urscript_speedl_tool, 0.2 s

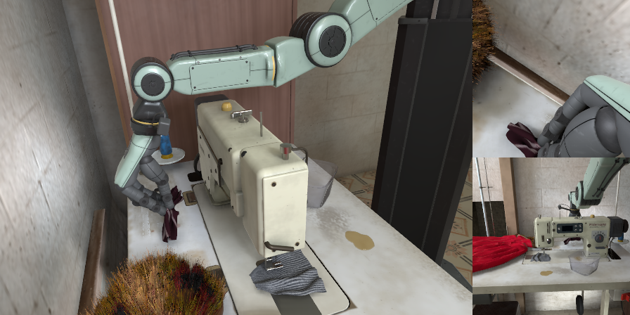R -177 383 577, 39 91 10, -90 40 -18, 0, tips 19 45 149, 27 60 150, 5 60 150, -16 58 146. Camera 449, -2 44 90, 100 5 0

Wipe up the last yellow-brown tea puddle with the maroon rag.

speedl(in_tool([-0.034, -0.036, 0.002, 0.11, -0.04, -0.01]), a=5)
rq_move(255)
set_thumb([0.000, 0.014, -0.007])
set_index([-0.001, -0.008, -0.006])
set_middle([-0.001, -0.003, -0.005])
set_ring([0.000, 0.000, 0.000])
